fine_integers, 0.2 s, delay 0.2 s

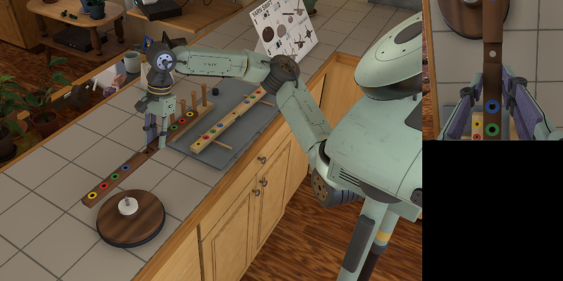R 707 197 135, -3 25 -97, 99 12 0, 29. Base. Camera -13 738 869, 52 -56 -64, -75 -66 -3
70660,19702,13473,-19555,-21963,-2465,2928,0,0,0

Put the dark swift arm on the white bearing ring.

69061,29829,14124,-19514,-21945,-2547,0,2,-2,0
